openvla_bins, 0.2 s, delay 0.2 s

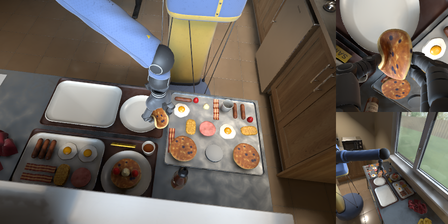R -45 16 959, -6 50 87, 82 -47 32, 44, tips 0 -34 177, 15 32 178, -15 32 178. Base. Camera 938, 7 -50 -86

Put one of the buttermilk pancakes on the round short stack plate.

103 118 138 128 128 128 67 128 128 128 128 128 128 128 128 128 128 128 128
